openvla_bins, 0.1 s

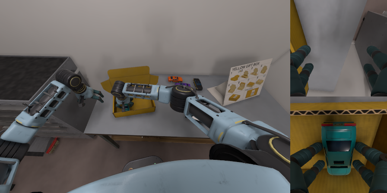R -141 55 694, -4 42 91, -99 13 -10, 53, tips 19 -34 130, 19 34 131, -19 34 131, -19 -34 131. L -328 21 609, -3 44 90, -99 13 -10, 95, tips 18 56 131, 19 -56 131, -19 -56 131, -19 56 131. Base. Head -12 53. Camera 622, 0 -60 -80

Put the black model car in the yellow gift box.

128 121 119 128 128 128 121 128 128 128 128 128 128 128 128 128 128 128 128 128 128 128 128 128 128 218 128 128 128 128 128 128 128 128 128 128 128 128 128 128 128 128 128
